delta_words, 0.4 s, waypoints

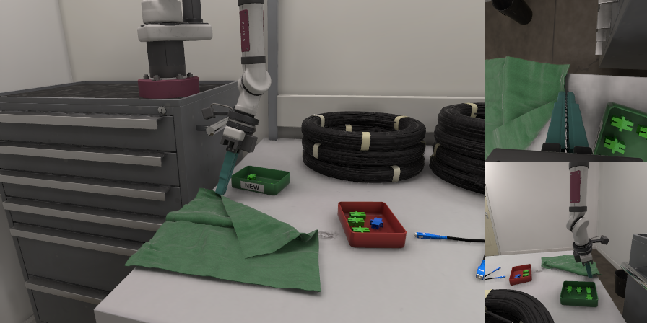R -56 301 708, -33 93 -18, 31 29 91, 2. Camera 1085, -1 32 95, 100 3 0

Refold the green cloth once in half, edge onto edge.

R up 1 near 1 tipaway 0 open 16
